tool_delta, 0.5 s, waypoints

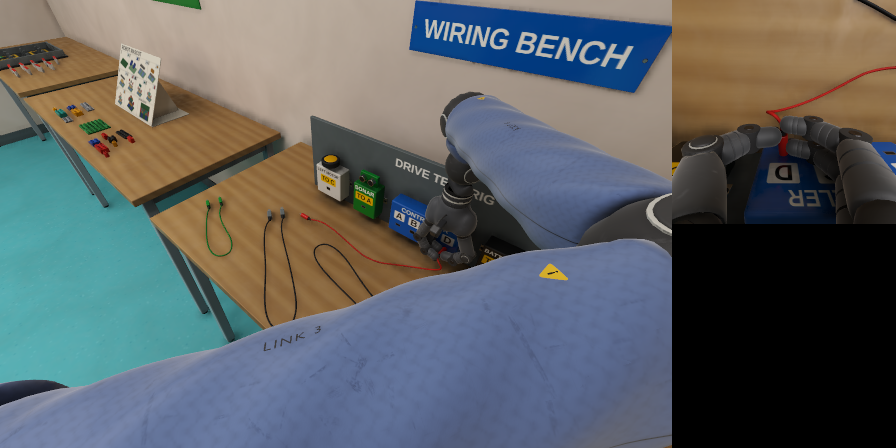R 250 590 526, 1 100 1, -71 0 71, 1, tips 0 -15 158, 15 5 160, -15 13 162. Base. Camera 648, -1 67 74, 100 1 0

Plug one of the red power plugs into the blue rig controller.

R497500500500501501499t500520487i500483489m500480487 B500500500
